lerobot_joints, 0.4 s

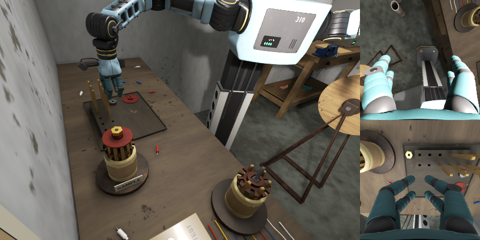R joints 73 117 -89 94 -83 75 -52, 237 -636 1029, 0 1 -100, -88 -48 0, 18, tips 19 -17 131, 19 17 131, -19 17 131, -19 -17 131. L joints 120 43 -93 104 -64 101 -27, 421 150 1259, 0 0 -100, 0 -100 0, 112, tips 19 66 131, 19 -66 131, -19 -66 131, -19 66 131. Torso joints 807. Base. Camera 819 -469 1390, -76 13 -63, 7 99 11
{"right_j1.pos": 73.3, "right_j2.pos": 116.9, "right_j3.pos": -89.4, "right_j4.pos": 94.3, "right_j5.pos": -83.1, "right_j6.pos": 75.2, "right_j7.pos": -52.2, "right_grip.pos": 16, "right_thumb_x.pos": 18.6, "right_thumb_y.pos": -17.3, "right_thumb_z.pos": 131.3, "right_index_x.pos": 18.6, "right_index_y.pos": 16.9, "right_index_z.pos": 131.4, "right_middle_x.pos": -18.6, "right_middle_y.pos": 17.2, "right_middle_z.pos": 131.1, "right_ring_x.pos": -18.6, "right_ring_y.pos": -17.3, "right_ring_z.pos": 131.0, "left_j1.pos": 120.4, "left_j2.pos": 43.1, "left_j3.pos": -93.0, "left_j4.pos": 103.7, "left_j5.pos": -64.2, "left_j6.pos": 101.4, "left_j7.pos": -27.3, "left_grip.pos": 100, "left_thumb_x.pos": 18.6, "left_thumb_y.pos": 66.1, "left_thumb_z.pos": 131.0, "left_index_x.pos": 18.6, "left_index_y.pos": -66.1, "left_index_z.pos": 131.0, "left_middle_x.pos": -18.6, "left_middle_y.pos": -66.1, "left_middle_z.pos": 131.0, "left_ring_x.pos": -18.6, "left_ring_y.pos": 66.1, "left_ring_z.pos": 131.0, "t1.pos": 807.5, "forward.pos": 0.0, "left.pos": 0.0, "turn_left.pos": 0.0}

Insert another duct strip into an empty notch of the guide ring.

{"right_j1.pos": 73.7, "right_j2.pos": 117.8, "right_j3.pos": -95.2, "right_j4.pos": 80.2, "right_j5.pos": -78.7, "right_j6.pos": 71.9, "right_j7.pos": -68.2, "right_grip.pos": 16, "right_thumb_x.pos": 18.6, "right_thumb_y.pos": -17.1, "right_thumb_z.pos": 131.5, "right_index_x.pos": 18.6, "right_index_y.pos": 16.6, "right_index_z.pos": 131.5, "right_middle_x.pos": -18.6, "right_middle_y.pos": 17.3, "right_middle_z.pos": 131.2, "right_ring_x.pos": -18.6, "right_ring_y.pos": -17.2, "right_ring_z.pos": 131.1, "left_j1.pos": 120.4, "left_j2.pos": 43.1, "left_j3.pos": -93.0, "left_j4.pos": 103.6, "left_j5.pos": -64.2, "left_j6.pos": 101.5, "left_j7.pos": -27.4, "left_grip.pos": 100, "left_thumb_x.pos": 18.6, "left_thumb_y.pos": 66.1, "left_thumb_z.pos": 131.0, "left_index_x.pos": 18.6, "left_index_y.pos": -66.1, "left_index_z.pos": 131.0, "left_middle_x.pos": -18.6, "left_middle_y.pos": -66.1, "left_middle_z.pos": 131.0, "left_ring_x.pos": -18.6, "left_ring_y.pos": 66.1, "left_ring_z.pos": 131.0, "t1.pos": 807.4, "forward.pos": 0.0, "left.pos": 0.0, "turn_left.pos": 0.0}
